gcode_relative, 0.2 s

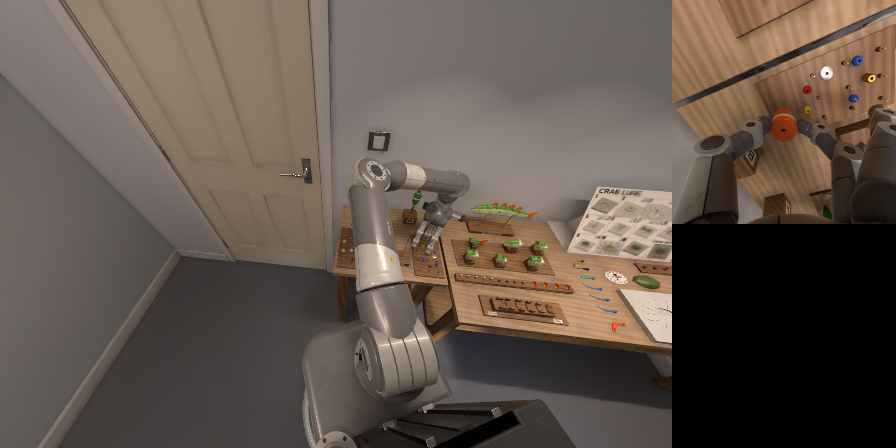R 482 -441 74, 0 0 -100, -66 75 0, 31, tips 0 -29 176, 30 113 166, 0 26 178, -30 113 166. Camera 13 134 871, 61 -18 -77, -29 -96 0

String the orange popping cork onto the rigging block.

G91 G1 X0.0 Y0.0 Z0.0 A0.0 B0.0 C0.0 S16.5
M100 (index) 0.0 -4.9 2.6
M100 (ring) 0.0 -4.8 2.6
